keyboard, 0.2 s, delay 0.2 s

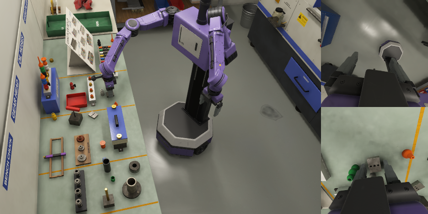R -249 1325 1220, 0 100 0, 31 0 -95, 50. L 320 1105 937, 0 100 0, -63 0 78, 94. Base. Camera 1351, 4 76 64, 100 -6 0

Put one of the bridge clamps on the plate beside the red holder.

-
